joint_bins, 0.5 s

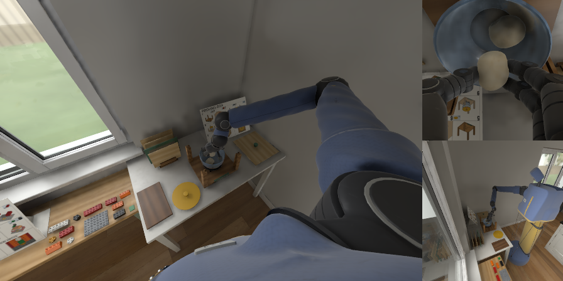R joints 79 54 -106 123 -61 -44 66, 675 -277 165, 45 -4 -89, 9 100 0, 31, tips 0 -27 177, 15 27 178, -15 26 178. Torso joints 920. Base. Head -23 47. Camera 129 -39 915, 62 -27 -74, -40 -92 0

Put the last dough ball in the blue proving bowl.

112 123 123 106 159 122 99 27 128 128 128 128 128 128 128 128 128 128 128 128 128 128 128
